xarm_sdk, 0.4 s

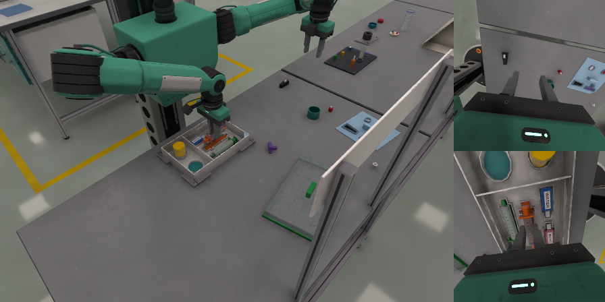R 399 -98 51, 0 0 -100, -100 -1 0, 15. L 439 382 186, 0 0 -100, 100 1 0, 46. Base. Camera 1002 -592 749, -52 47 -71, 69 72 -3
right.set_servo_cartesian([399.1, -97.8, 51.1, -179.9, 0.1, -89.2])
right.set_gripper_position(119)
left.set_servo_cartesian([439.2, 382.4, 185.9, 180.0, 0.0, 90.7])
left.set_gripper_position(353)
base.move(0.0, 0.0, 0.0)

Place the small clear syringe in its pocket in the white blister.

right.set_servo_cartesian([399.9, -98.3, 25.6, -179.9, 0.1, -89.2])
right.set_gripper_position(108)
left.set_servo_cartesian([439.4, 382.2, 186.0, 180.0, 0.0, 90.7])
